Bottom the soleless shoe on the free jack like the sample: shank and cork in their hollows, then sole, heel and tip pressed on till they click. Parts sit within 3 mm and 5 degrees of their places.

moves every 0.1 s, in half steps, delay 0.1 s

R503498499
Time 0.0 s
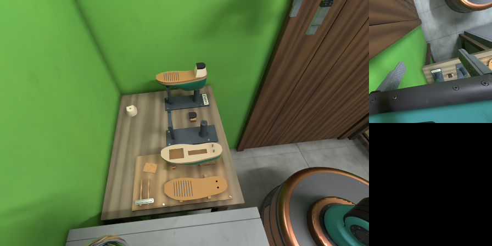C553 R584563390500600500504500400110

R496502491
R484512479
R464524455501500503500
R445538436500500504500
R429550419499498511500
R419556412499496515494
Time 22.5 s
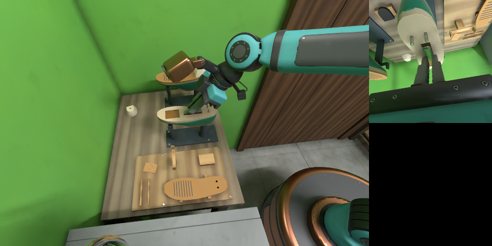C553 R497604343439579493511500401008

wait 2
R502500496
R502502496
R502504496
R503504499
R503502499
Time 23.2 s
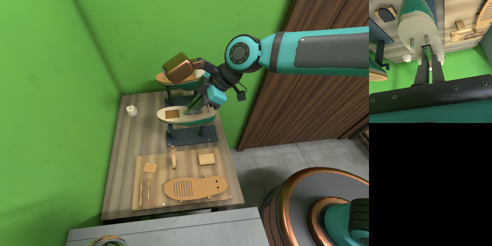C553 R497605343439579493510500401008

hold
hold
hold
R501496498500502500512
hold
hold
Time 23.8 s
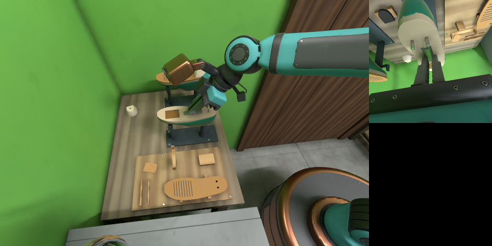C553 R497606343439579494510500401018

hold
hold
hold
R498484495
R491472487
R469464469
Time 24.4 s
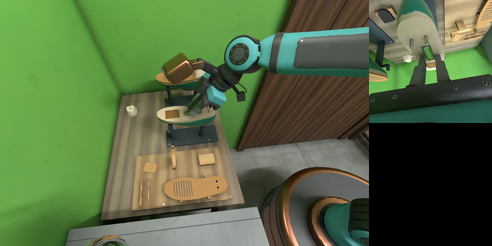C553 R496604342439579494509500400020

R446468451501504498506
R424480433501508494500
R413492423502512492507
R407500418502516492500
R405510417500516491508
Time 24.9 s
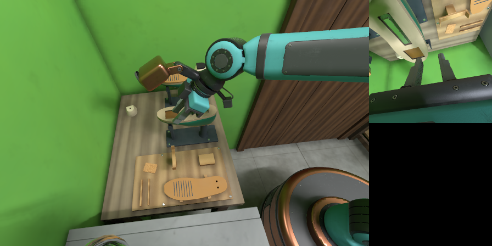C553 R481601330442582498503500400033

R407524418500518491500
R412540422500516491510
R421562429500516491500
R434580440500516491500
R450600453500518491500
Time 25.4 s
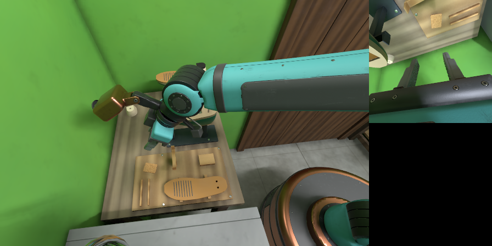C553 R464609316448585504492500400051

R462612463500516491500
R477614475499514493500
R487608487498510495500
R496586494
R500564496
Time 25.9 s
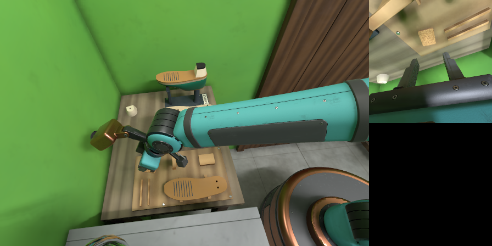C553 R457634310454588509482500402051

R501534498
hold
hold
R503498499
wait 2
R501506498
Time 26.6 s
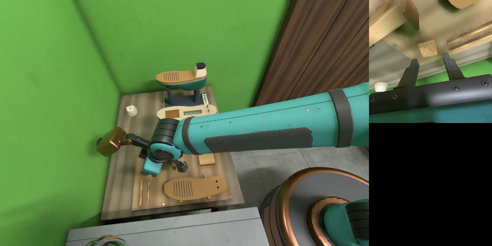C553 R457638310454588509482500402051

R500516500
R500522500
R502520501
R503512499
hold
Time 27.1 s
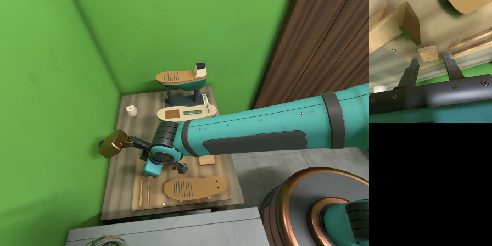C553 R457642310454588509482500402051

hold
R501498498500500500481
hold
hold
R503498499500500500497
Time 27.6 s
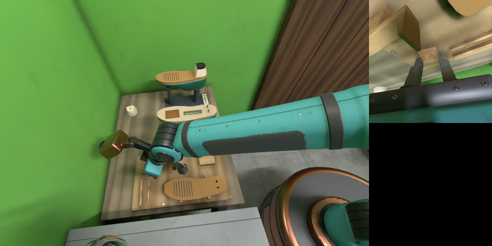C553 R457643310454588509482500402033

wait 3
R503480499
R503458499
R504424502500498500500
R506398505500494500500
R510380512500488500500
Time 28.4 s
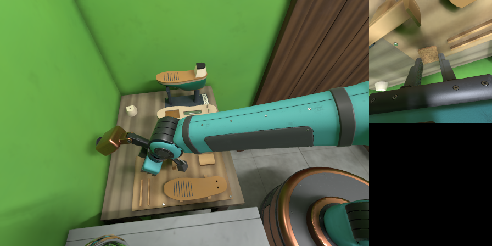C553 R457635310454588508482500402033

R517370520500484500500
R527374536500480500500
R536382549500480500500
R547398566500480500500
R560418581500480500500
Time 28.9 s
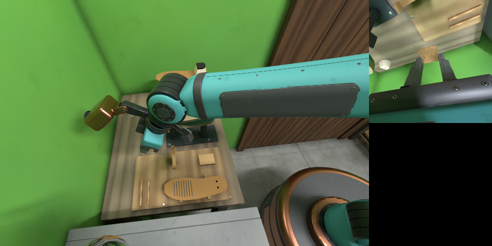C553 R462610317453588503494500400033

R567442594500480500500
R572460601500480500500
R566482596500484500500
R559500583502490501500
R542516555
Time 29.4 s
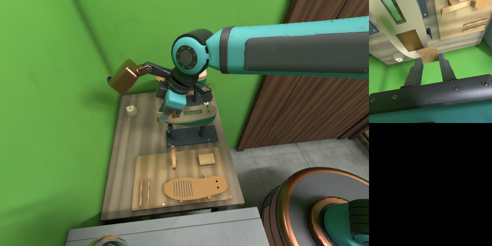C553 R475601336453588496508500400033

R525526530502498501500
R511522510
hold
hold
R503498499
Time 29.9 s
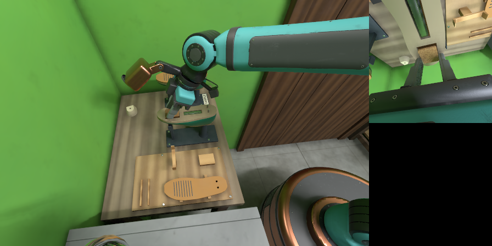C553 R479605342453588496510500400033

hold
hold
hold
R502498496
R502500496
R502504496
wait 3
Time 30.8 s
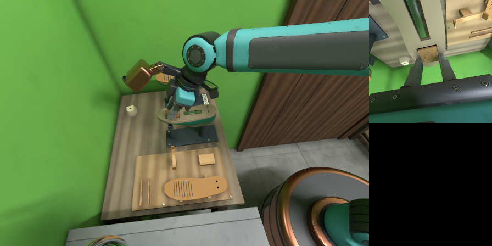C553 R479606342453588496509500400033

hold
R503496499500500500511
hold
hold
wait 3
R503478495
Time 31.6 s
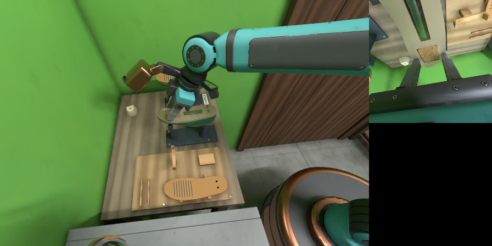C553 R479606342453588496509500400044

R506462487
R520454465
R533464438499498502508
R547488410499496506500
R557514390497496510510
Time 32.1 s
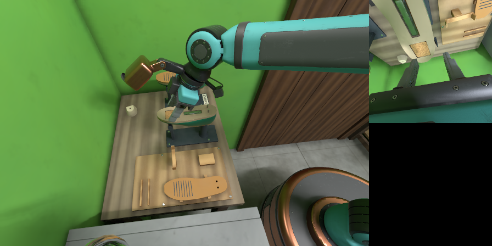C553 R483600333452588495510500401052

R561538383499496511500
R562552381499496511510
R560560385497494510500
R561566387497494510507
R558576393497494510500
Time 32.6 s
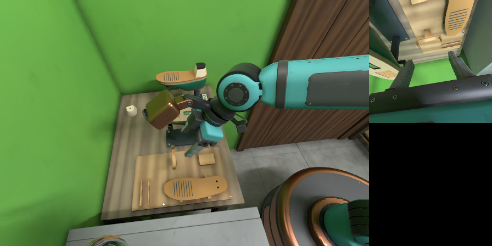C553 R495611309446584493514500401079

R556584398497496510500
R548594412
R538598429498498504500
R525588454
R514568476
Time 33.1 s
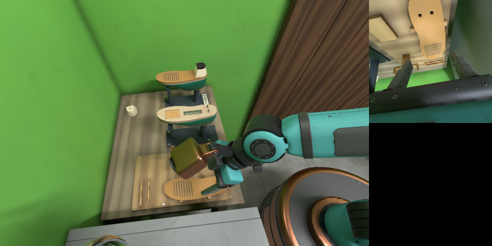C553 R504630292442581491516500401079

R507538490
hold
R503504499
hold
hold
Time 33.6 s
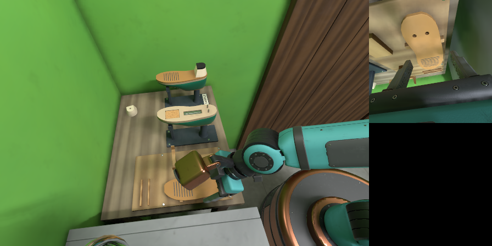C553 R505635290442581491516500401079

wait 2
R502506501
R502516501
R502524501
R502524501
R502516501
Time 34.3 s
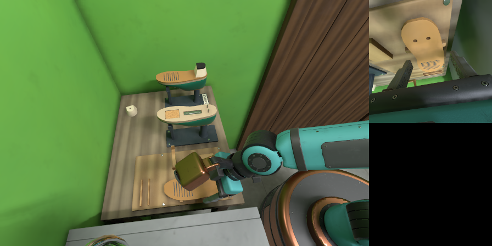C553 R505639291442581491516500401079

hold
hold
R503498499500500500460
R503498499500500500460
R501498498500500500460
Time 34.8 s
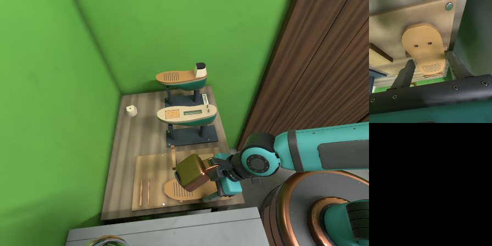C553 R505640291442581491516500401060

R501498498500500500490
R501498498500500500490
R503498499500500500490
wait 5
R500498500
hold
hold
R500480500
R502458501
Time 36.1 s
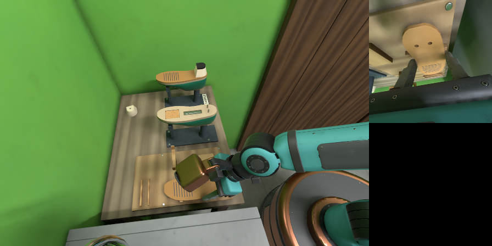C553 R505640291442581491516500401060

R501422503
R501394507
R499372515
R499364524
R497366541
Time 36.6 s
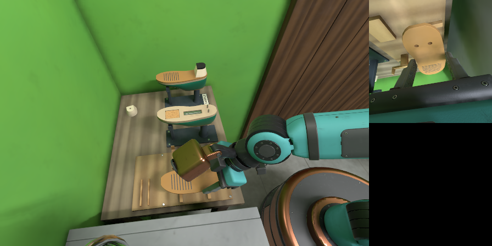C553 R504619293442581491516500401060

R495374558
R493390581
R490410600
R487440619
R486466631
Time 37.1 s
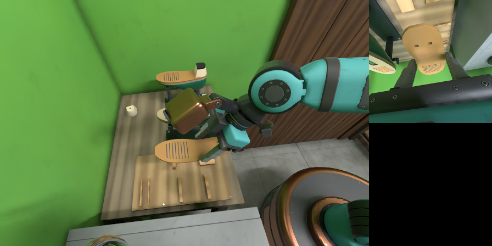C553 R503598307442581490516499401060

R485488638
R485500638
R486508625
R490514609
R494518575
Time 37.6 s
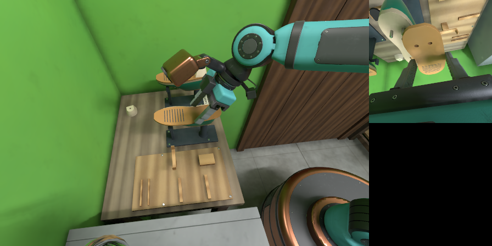C553 R500597337442581490516499401060

R498522544
R500514518
hold
hold
R501498498
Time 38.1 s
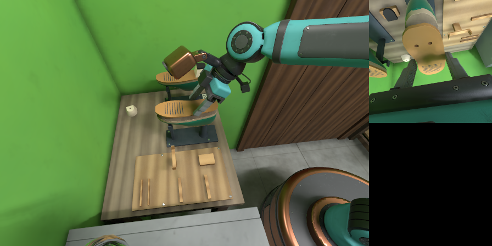C553 R499601343442581491516500401060

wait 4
R502496496
hold
hold
hold
R502500496
R502504496
R502510496
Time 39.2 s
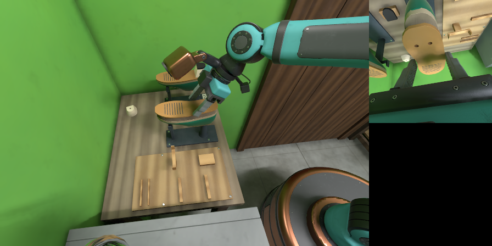C553 R499601343442581491516500401060

R503514499
R503518499
R503520499
R499522497
R499520497501500498500
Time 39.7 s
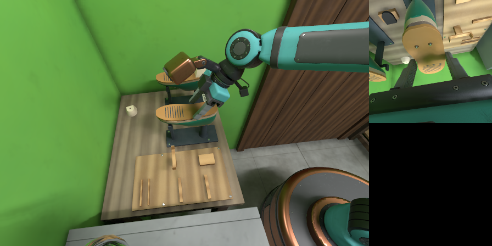C553 R499605343442581491516500401060

R497520496
R495524497502500496500
R495530497500500496500
R493534496
hold
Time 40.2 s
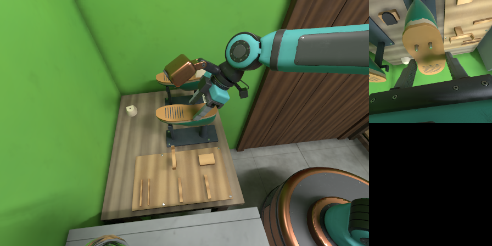C553 R499606343442581492516501401060

R493532496
hold
hold
R493536496498500495500
R491542496499500493500
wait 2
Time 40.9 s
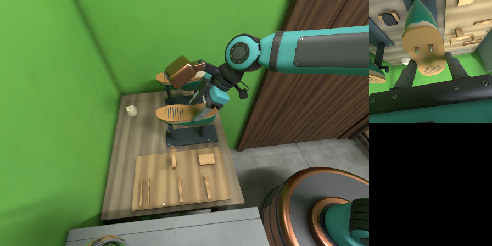C553 R499607343442581492516501401061

hold
hold
R496514496495500497500
R500500496496500500511
R502496496
R502496496496500500500
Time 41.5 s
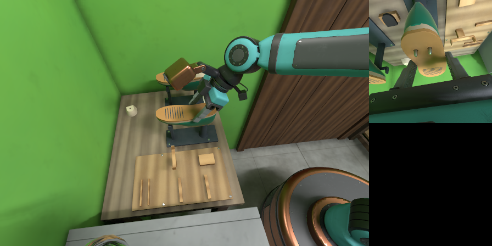C553 R499608343442581492516502401072

hold
hold
hold
hold
hold
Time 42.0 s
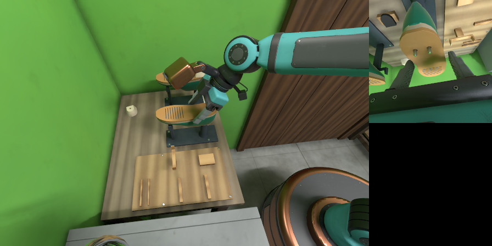C553 R499608343442581491516500401072

hold
R501480498
R498462499
R484440505
R466432514
R435444528500502500500
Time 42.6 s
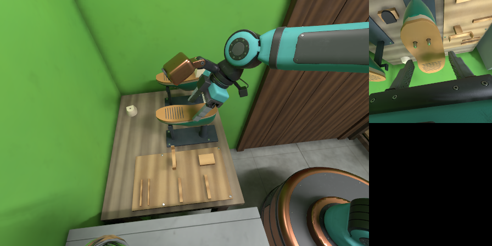C553 R498601343443581491516500401072

R408462541499506502500
R388488549499518502500
R381506554499534502496
R380520556501552503500
R382526557503566504491
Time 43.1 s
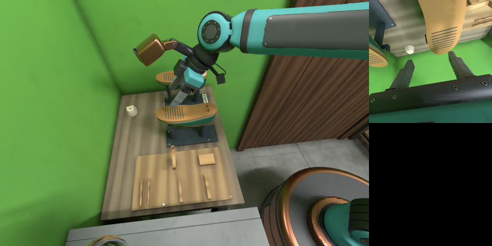C553 R480597352442581495507499400072

R385532559503574504500
R387538560503578504500
R390542559503580504500
R391546557504580504500
R394552554504578504500
